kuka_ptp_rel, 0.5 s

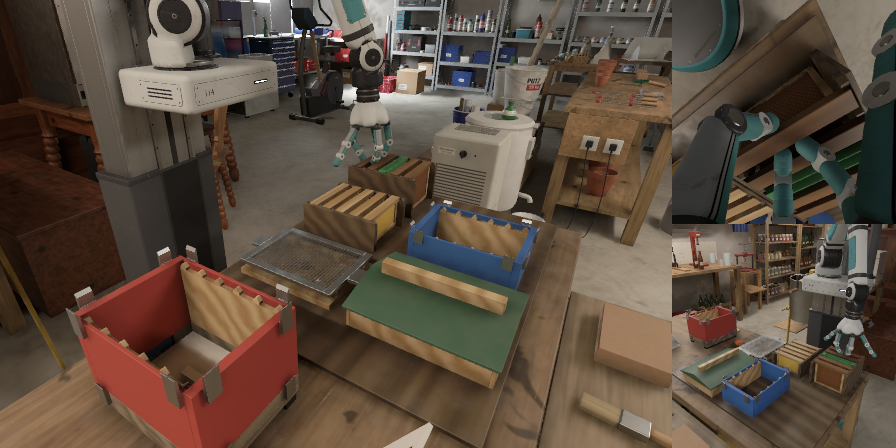R joints -36 34 123 -12 19 53, 426 248 116, 10 -1 -99, 99 -10 10, 24, tips 0 -21 146, 108 -35 133, 12 15 146, -12 15 146, -113 -37 129. Torso joints 806. Base. Camera 814 -729 467, -40 79 -47, 89 45 1

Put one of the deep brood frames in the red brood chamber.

PTP_REL {A1 -0.11, A2 0.22, A3 -0.09, A4 -0.81, A5 -0.11, A6 1.36}
GRIP(23.4)
SET_thumb({thumb_x 0.0, thumb_y 5.2, thumb_z 0.1})
